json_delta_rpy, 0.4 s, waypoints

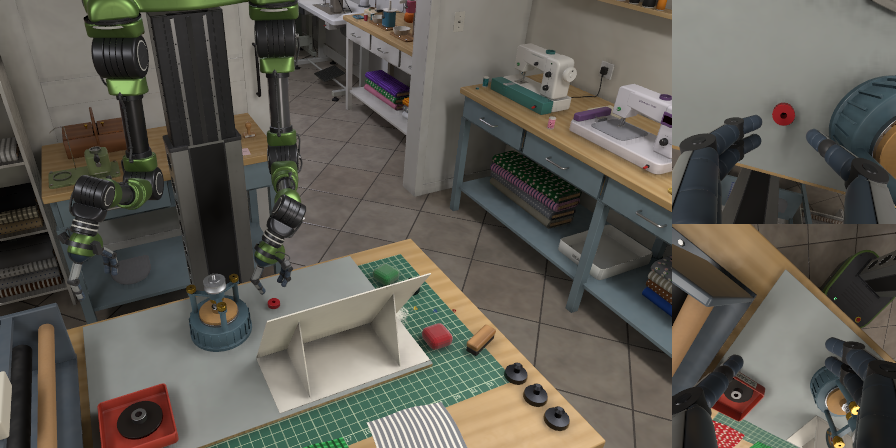R 441 -420 1071, -1 0 -100, -68 73 1, 90, tips 0 -54 146, 12 53 146, -12 53 147. L 484 27 936, 0 0 -100, 22 -97 0, 48, tips 0 33 146, 12 -32 147, -12 -32 147. Base. Camera 1696 -336 1971, -76 35 -55, 42 91 0

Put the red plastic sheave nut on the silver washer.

{"right": {"position": {"x": 0.0, "y": -0.3, "z": -0.1}, "thumb": {"thumb_x": 0.0, "thumb_y": -0.3, "thumb_z": 0.0}, "index": {"index_x": 0.0, "index_y": -0.5, "index_z": -0.2}, "middle": {"middle_x": 0.0, "middle_y": 0.3, "middle_z": 0.0}}, "left": {"position": {"x": -0.7, "y": -0.4, "z": -58.5}, "rotation": {"roll": -0.2, "pitch": -0.2, "yaw": 1.9}, "thumb": {"thumb_x": 0.0, "thumb_y": 0.1, "thumb_z": 0.0}, "index": {"index_x": 0.0, "index_y": 0.0, "index_z": -0.1}, "middle": {"middle_x": 0.0, "middle_y": 0.0, "middle_z": -0.1}}, "base": {"forward": -0.1, "left": 0.1, "turn_left": 0.0}}
